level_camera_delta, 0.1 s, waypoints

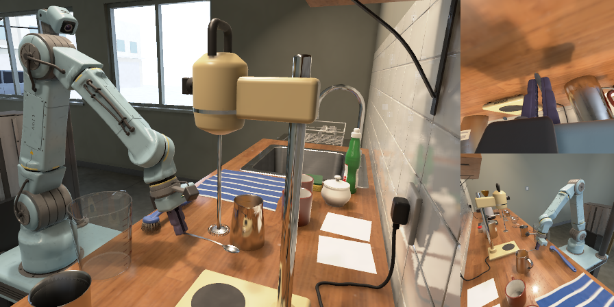R -111 348 624, 32 94 -13, 49 -5 87, 6. Camera 396, 0 26 97, 100 -2 0

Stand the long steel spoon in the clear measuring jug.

R485440515519520502494
